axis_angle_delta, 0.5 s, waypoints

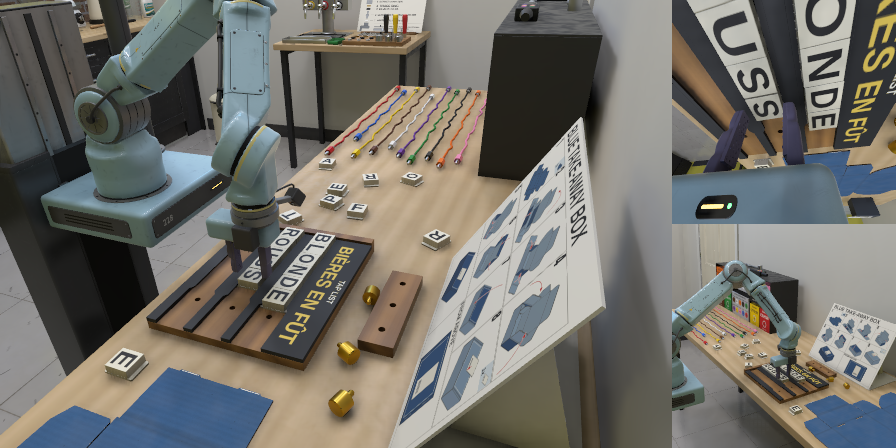R 517 -214 49, 0 0 -100, 100 1 0, 42. Base. Camera 868 -736 473, -34 80 -49, 93 38 -4

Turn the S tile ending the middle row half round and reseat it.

position: -0.1 0.0 -1.1; rotation: -0.82 -0.10 -0.56 0.9
base: 0.0 -0.1 -0.1
